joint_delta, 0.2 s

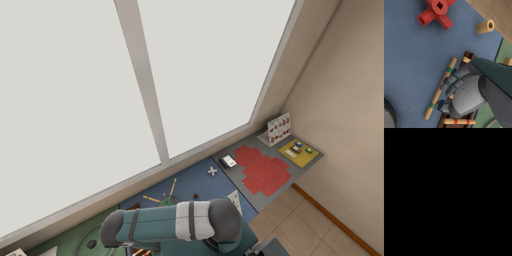R joints -64 92 106 -34 -96, 235 274 66, 66 -1 -75, -67 44 -60, 18, tips 16 30 124, 24 64 125, 7 64 126. Torso joints 967. Base. Camera 14 133 1166, 65 -35 -67, -48 -88 0

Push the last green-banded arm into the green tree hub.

R531521498390658501t500500500i500499501m500500500 B500500500
